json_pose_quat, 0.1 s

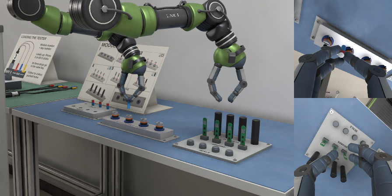R 473 -386 167, -9 1 -100, -65 75 7, 18, tips 0 -17 145, 12 17 146, -12 18 146. L 487 16 102, -21 -3 -98, 42 -90 -7, 0, tips 0 8 145, 12 -12 147, -12 -4 145. Base. Camera -533 -1002 388, 72 66 -20, 68 -73 2
{"right": {"position": [0.473, -0.386, 0.167], "rotation": [0.039, 0.350, -0.936, -0.021], "gripper": 0.018, "thumb": [0.000, -0.017, 0.145], "index": [0.012, 0.017, 0.146], "middle": [-0.012, 0.018, 0.146]}, "left": {"position": [0.487, 0.016, 0.102], "rotation": [0.010, -0.970, -0.218, 0.104], "gripper": 0.000, "thumb": [0.000, 0.008, 0.145], "index": [0.012, -0.012, 0.147], "middle": [-0.012, -0.004, 0.145]}, "base": [0.000, 0.000, 0.000]}

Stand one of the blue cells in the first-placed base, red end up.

{"right": {"gripper": 0.015, "thumb": [0.000, -0.016, 0.144], "index": [0.012, 0.016, 0.146], "middle": [-0.012, 0.016, 0.146]}, "left": {"position": [0.476, -0.053, 0.104], "rotation": [0.009, -0.967, -0.217, 0.131], "thumb": [0.000, 0.004, 0.143], "index": [0.012, -0.005, 0.144], "middle": [-0.012, -0.005, 0.145]}}
